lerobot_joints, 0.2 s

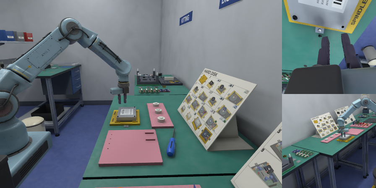R joints 36 46 -19 89 4 56 78, 442 -425 892, 0 0 -100, -42 91 0, 22. Torso joints 506. Base. Camera -508 -496 1219, 96 -3 -29, -3 -100 0
{"j1.pos": 36.2, "j2.pos": 45.8, "j3.pos": -19.0, "j4.pos": 89.3, "j5.pos": 3.5, "j6.pos": 56.3, "j7.pos": 77.6, "grip.pos": 31, "t1.pos": 505.8, "forward.pos": 0.0, "left.pos": 0.0, "turn_left.pos": 0.0}

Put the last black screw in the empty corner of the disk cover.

{"j1.pos": 34.2, "j2.pos": 47.9, "j3.pos": -23.2, "j4.pos": 87.2, "j5.pos": 7.2, "j6.pos": 58.2, "j7.pos": 88.4, "grip.pos": 31, "t1.pos": 505.8, "forward.pos": 0.0, "left.pos": 0.0, "turn_left.pos": 0.0}
